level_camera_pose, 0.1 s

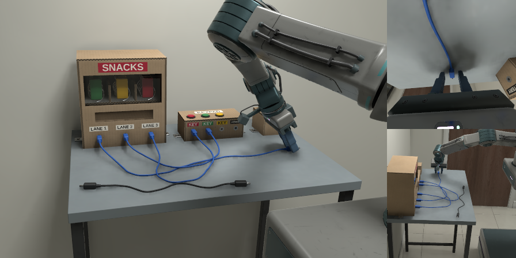R 288 422 1043, 49 87 12, -24 0 97, 32. Camera 441, 1 34 94, 100 -3 0
R572606511549587512476500597032

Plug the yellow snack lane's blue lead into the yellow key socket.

R572606511549587512476500597000
